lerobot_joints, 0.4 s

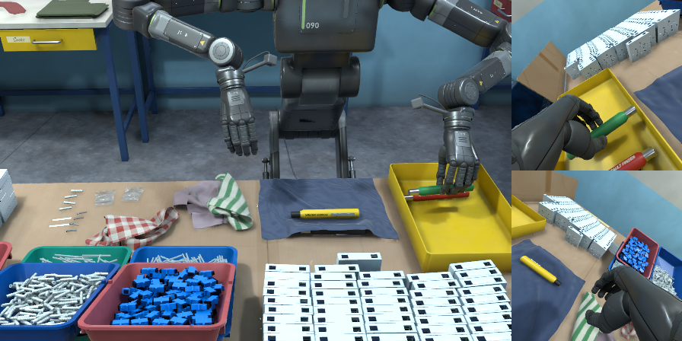R joints 96 67 -109 126 47 -51 73, 444 -221 172, 4 14 -99, 99 9 5, 30, tips 15 24 124, 21 69 125, 4 69 125, -13 70 121, -28 72 109. L joints 53 57 -70 109 36 -55 66, 500 237 83, 5 -15 -99, -100 -4 -4, 17, tips 16 -30 124, 21 -63 125, 5 -62 125, -13 -61 122, -28 -59 109. Torso joints 298. Base. Camera 1562 -225 808, -85 1 -53, 2 100 -1
{"right_j1.pos": 95.8, "right_j2.pos": 66.9, "right_j3.pos": -108.7, "right_j4.pos": 125.6, "right_j5.pos": 46.5, "right_j6.pos": -51.1, "right_j7.pos": 73.0, "right_grip.pos": 31, "right_thumb_x.pos": 14.9, "right_thumb_y.pos": 24.0, "right_thumb_z.pos": 124.3, "right_index_x.pos": 21.2, "right_index_y.pos": 69.2, "right_index_z.pos": 125.4, "right_middle_x.pos": 3.8, "right_middle_y.pos": 69.3, "right_middle_z.pos": 125.4, "right_ring_x.pos": -12.6, "right_ring_y.pos": 69.8, "right_ring_z.pos": 121.4, "right_little_x.pos": -27.8, "right_little_y.pos": 72.1, "right_little_z.pos": 109.4, "left_j1.pos": 53.4, "left_j2.pos": 57.5, "left_j3.pos": -70.4, "left_j4.pos": 108.6, "left_j5.pos": 35.7, "left_j6.pos": -54.9, "left_j7.pos": 65.5, "left_grip.pos": 18, "left_thumb_x.pos": 16.0, "left_thumb_y.pos": -30.2, "left_thumb_z.pos": 124.2, "left_index_x.pos": 21.2, "left_index_y.pos": -62.7, "left_index_z.pos": 125.3, "left_middle_x.pos": 4.5, "left_middle_y.pos": -61.8, "left_middle_z.pos": 125.3, "left_ring_x.pos": -12.7, "left_ring_y.pos": -60.5, "left_ring_z.pos": 121.9, "left_little_x.pos": -27.6, "left_little_y.pos": -59.3, "left_little_z.pos": 109.4, "t1.pos": 297.7, "forward.pos": 0.0, "left.pos": 0.0, "turn_left.pos": 0.0}

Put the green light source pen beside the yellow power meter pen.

{"right_j1.pos": 95.8, "right_j2.pos": 66.9, "right_j3.pos": -108.7, "right_j4.pos": 125.6, "right_j5.pos": 46.5, "right_j6.pos": -51.1, "right_j7.pos": 73.0, "right_grip.pos": 31, "right_thumb_x.pos": 14.6, "right_thumb_y.pos": 23.4, "right_thumb_z.pos": 123.9, "right_index_x.pos": 21.3, "right_index_y.pos": 69.2, "right_index_z.pos": 125.4, "right_middle_x.pos": 3.8, "right_middle_y.pos": 70.3, "right_middle_z.pos": 125.4, "right_ring_x.pos": -12.6, "right_ring_y.pos": 69.9, "right_ring_z.pos": 121.4, "right_little_x.pos": -27.8, "right_little_y.pos": 72.1, "right_little_z.pos": 109.3, "left_j1.pos": 51.3, "left_j2.pos": 51.9, "left_j3.pos": -69.4, "left_j4.pos": 115.3, "left_j5.pos": 22.9, "left_j6.pos": -61.4, "left_j7.pos": 73.4, "left_grip.pos": 2, "left_thumb_x.pos": 16.0, "left_thumb_y.pos": -43.2, "left_thumb_z.pos": 120.5, "left_index_x.pos": 20.8, "left_index_y.pos": -55.3, "left_index_z.pos": 123.1, "left_middle_x.pos": 4.7, "left_middle_y.pos": -57.8, "left_middle_z.pos": 123.9, "left_ring_x.pos": -12.4, "left_ring_y.pos": -58.1, "left_ring_z.pos": 121.0, "left_little_x.pos": -27.6, "left_little_y.pos": -60.1, "left_little_z.pos": 109.4, "t1.pos": 297.6, "forward.pos": 0.0, "left.pos": 0.0, "turn_left.pos": 0.0}
